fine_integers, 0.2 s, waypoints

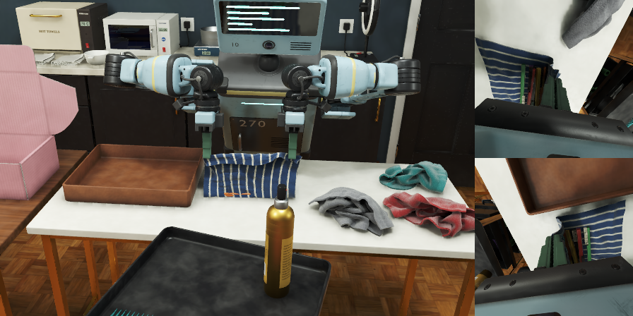R 510 -153 934, 19 1 -98, -98 0 -19, 2. L 502 82 941, 18 0 -98, 98 0 18, 2. Base. Camera 1674 38 1477, -90 -8 -43, -9 100 1
51046,-15302,93448,-21203,21161,-1914,240,50163,8175,94077,21288,21280,1859,197,0,0,0

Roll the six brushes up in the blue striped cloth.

48686,-15215,92939,-21038,20983,-2333,356,47904,8262,93469,21550,21562,1399,327,-46,35,0
